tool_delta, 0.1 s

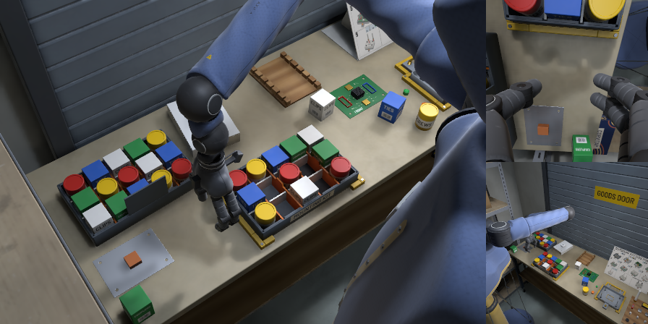R -68 1134 731, -1 100 -2, 60 -1 -80, 71, tips 0 -48 177, 15 46 178, -15 46 178. Base. Camera 1268, 0 79 61, 100 0 0

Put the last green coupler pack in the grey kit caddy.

R448512502500499500501t500500500i500500500m500500500 B500500500
